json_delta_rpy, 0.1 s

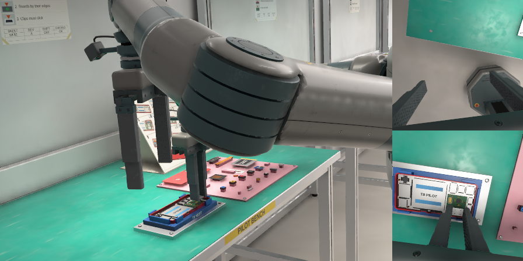R 577 -99 46, 0 0 -100, -34 -94 0, 21. L 529 322 246, 0 0 -100, 0 -100 0, 128. Camera 233 1052 476, 27 -94 -22, -96 -26 -7

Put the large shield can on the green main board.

{"right": {"position": {"x": -0.2, "y": 0.1, "z": -1.4}, "grip": 0.14}}
